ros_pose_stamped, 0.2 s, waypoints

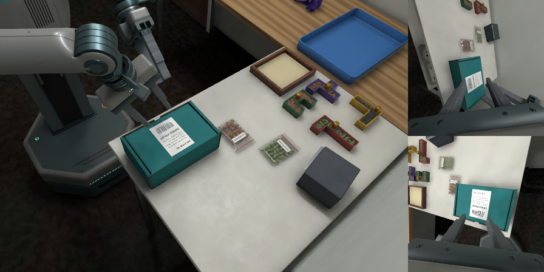R 680 116 166, 1 37 -93, -3 -93 -37, 60. L 601 189 188, 77 -2 -64, 64 -2 77, 60. Base. Camera 1105 -107 747, -41 39 -82, 63 78 6
right_pose: {position: {x: 0.6801, y: 0.1164, z: 0.1659}, orientation: {x: -0.982, y: 0.014, z: -0.005, w: 0.191}}
right_gripper: {position: 0.0598}
left_pose: {position: {x: 0.6007, y: 0.1891, z: 0.1881}, orientation: {x: 0.650, y: 0.630, z: 0.295, w: 0.305}}
left_gripper: {position: 0.0599}
base: {forward: 0.0000, left: 0.0000, turn_left: 0.000}

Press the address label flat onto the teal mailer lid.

right_pose: {position: {x: 0.6796, y: 0.0759, z: 0.2074}, orientation: {x: -0.982, y: 0.014, z: -0.002, w: 0.190}}
left_pose: {position: {x: 0.6016, y: 0.2011, z: 0.1975}, orientation: {x: 0.650, y: 0.631, z: 0.296, w: 0.303}}
base: {forward: 0.0006, left: 0.0003, turn_left: 0.000}
